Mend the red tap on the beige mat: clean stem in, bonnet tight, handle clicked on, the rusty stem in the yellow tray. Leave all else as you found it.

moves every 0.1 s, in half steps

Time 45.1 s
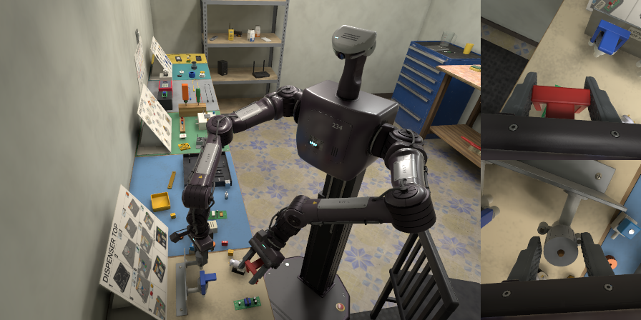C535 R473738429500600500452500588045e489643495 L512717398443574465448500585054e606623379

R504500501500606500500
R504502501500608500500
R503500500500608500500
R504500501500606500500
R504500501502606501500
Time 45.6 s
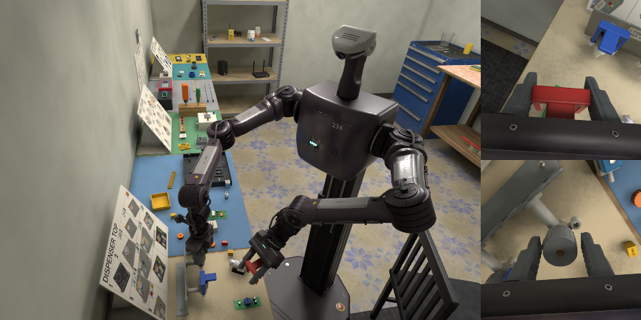C535 R473738429500600500550500587045e490648496 L512717398443574465448500585054e606623379

R504502501502608501500e499504504
R504500501500608500500
R503498500500608500500e497498508
R504502501500606500500
R503500500500604500500e498498503
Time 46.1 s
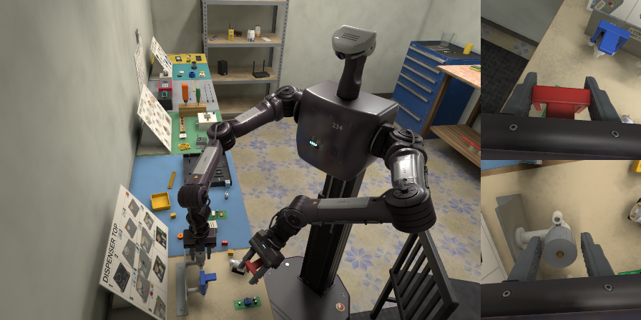C535 R473738429500600500600500502045e491650496 L512717398443574465448500585054e606623379

R504502501500592500500
R503498500500572500460e497500505
R505502503500544500460
R503500500500518500460
R504500501
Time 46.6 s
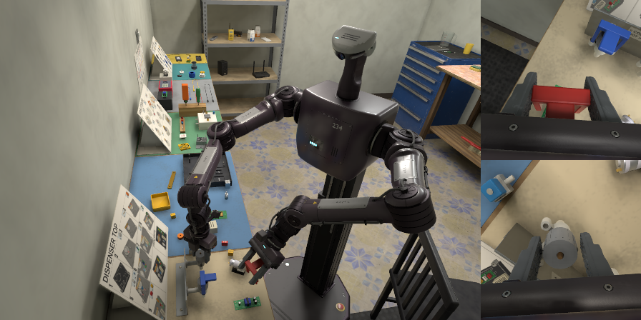C535 R473738429500600500586500448037e491650496 L512717398443574465448500585054e606624379

R504500501500500500463
hold
hold
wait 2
R506500499500466500500
R506498499500432500500
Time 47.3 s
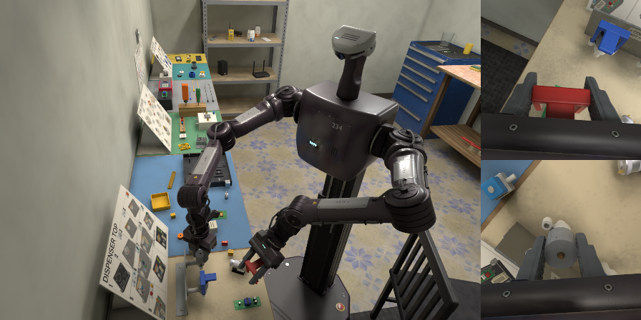C535 R472738429500600500590500457033e491649496 L512717398443574465448500585054e606624379

R506498499500412500500
R506498499500400500500
R506498499500396500500e494480501
R506498499500394500500
R507498500500394500500
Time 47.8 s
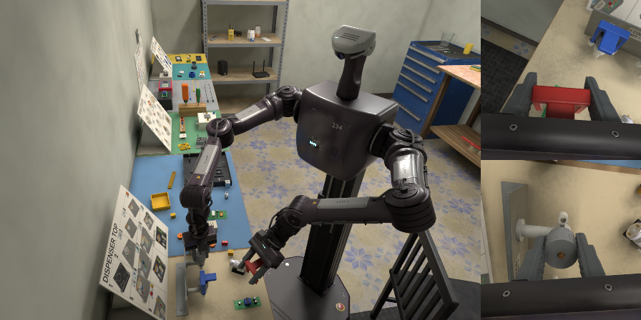C535 R472738429500600500589500546033e490644495 L512717398443574465448500585054e606623379

R507498500500394500500
R507498500500394500500e495478504
R507498500500394500500
R507498500500396500500
R509500501500394500500
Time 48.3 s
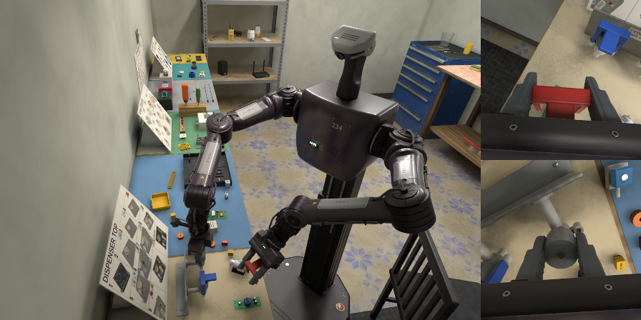C535 R472738429500600500509500600033e489639493 L512717398443574465448500585054e606624379

R509500501500394500500
R509500501500394500500e498476496
R509500501500394500500e499474494
R509500501500394500500
R508500503500394500500
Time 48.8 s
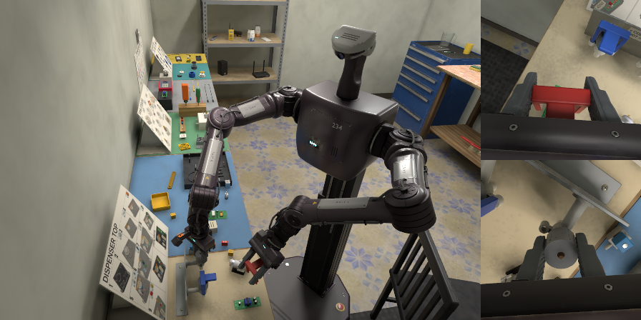C535 R472738429500600500421500562033e490632491 L512717398443574465448500585054e606623379

R508500503500394500500
R508500503500394500500e495498504
R508500503500396500500e493508507
R507500505500396500500e493506507
R507500505500396500500e493506507
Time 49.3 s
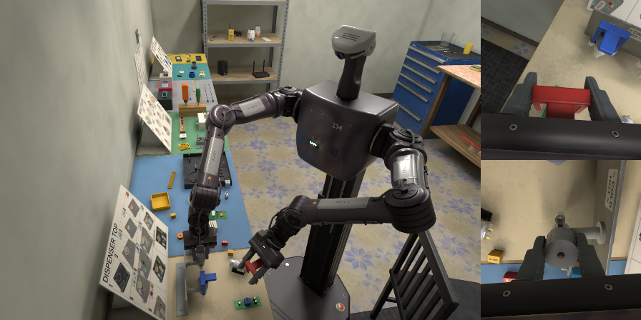C535 R472738429500600500403500477033e490629490 L511717398443574465448500585054e606623379

R505500503500408500500e494504505
R505500503500426500512e494506505
R505500503500456500500
hold
hold
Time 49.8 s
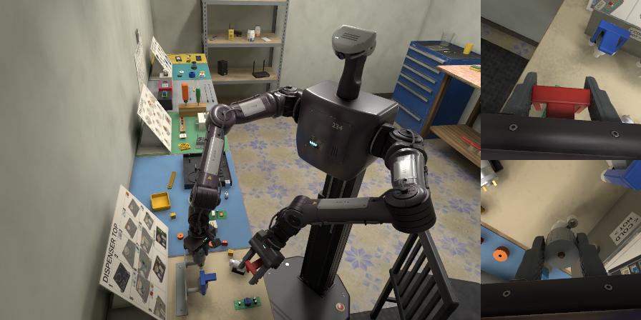C535 R473738429500600500437500423043e490629490 L512717398443574465448500585054e606623379

R503498500500500500500
hold
R503500500502506501500
R503502500502534501500
R503500500500568500500
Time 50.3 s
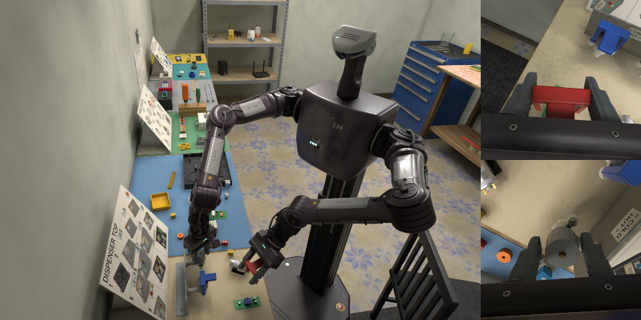C535 R473738429500600500429500430045e491630490 L512717398443574465448500585054e606623379

R503500502500590500500
R503500502500602500500
R504502501500608500500
R504502501500608500500
R504500501500608500500
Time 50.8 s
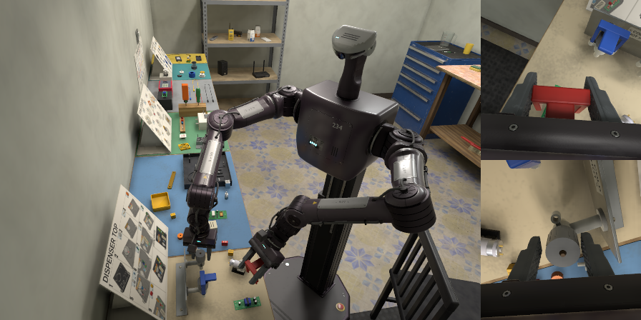C535 R473738429500600500402500518045e489637493 L512717398443574465448500585054e606623379

R503500500500608500500
R503500500500608500500
R504500501502608501500
R504502501502608501500
R504502501500608500500
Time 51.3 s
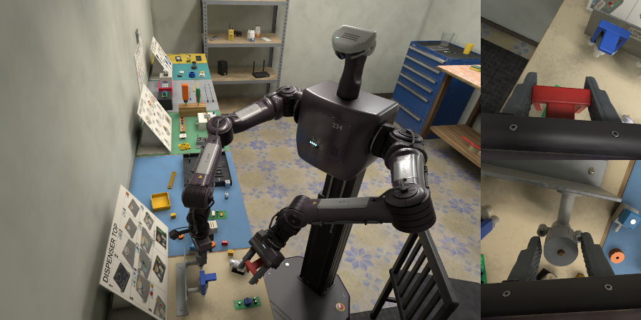C535 R473738429500600500466500594045e490643495 L512717398443574465448500585054e606623379

R503500500500608500500
R503500502500608500500
R504500501500606500500
R503500500502608501500
R504502501502608501500e501508506
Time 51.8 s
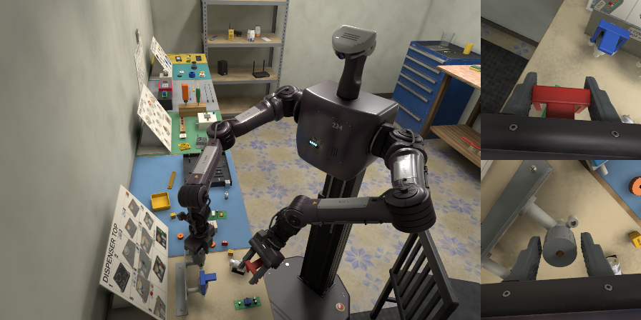C535 R473738429500600500563500578045e491649496 L512717398443574465448500585054e606623379

R504500501500608500500
R503500500500608500500e497498508
R504502501500608500500
R506498499500608500500e497496505
R503500502500606500500
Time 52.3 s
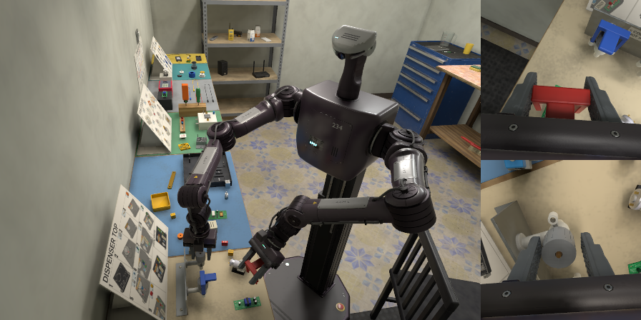C535 R473738429500600500599500486045e490649496 L512717398443574465448500585054e606623379

R503500500500592500500e497500505
R504502501500574500460
R503498500500544500460
R503500502500518500460
R504502501500504500462
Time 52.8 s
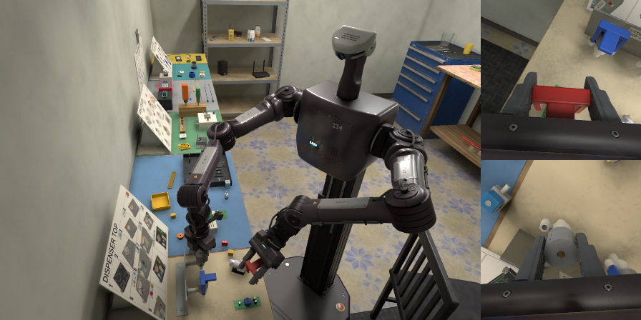C535 R472738429500600500576500435033e490650496 L512717398443574465448500585054e606624379

hold
hold
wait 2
R504502501500466500500e495488504
R504502501500430500500
R504502501500408500500
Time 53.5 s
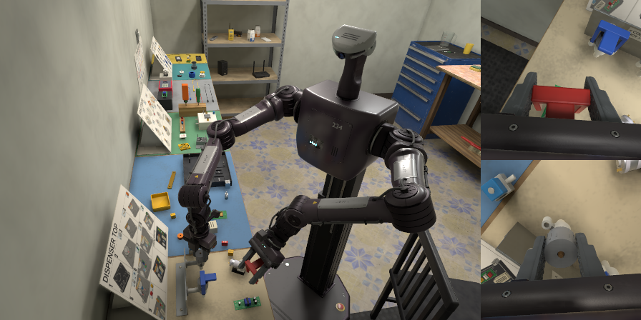C535 R472738429500600500590500456033e490647496 L512717398443574465448500585054e606623379

R506502499500396500500
R506502499500392500500
R507502500500392500500
R507502500500390500500
R507502500500390500500e494478501
